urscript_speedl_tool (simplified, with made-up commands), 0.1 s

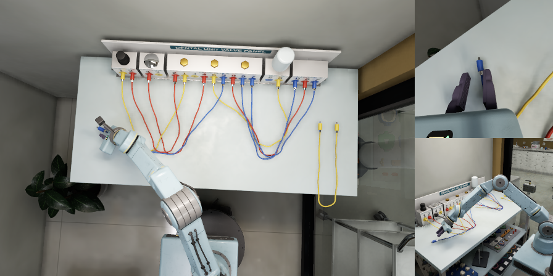R -398 1205 141, -68 64 35, 46 1 89, 25. Base. Camera 1264, 0 100 9, 100 0 0

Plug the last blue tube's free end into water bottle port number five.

speedl(in_tool([-0.006, 0.001, 0.025, 0.00, 0.00, 0.00]), a=5)
rq_move(166)
set_base([0.000, 0.000, 0.00])
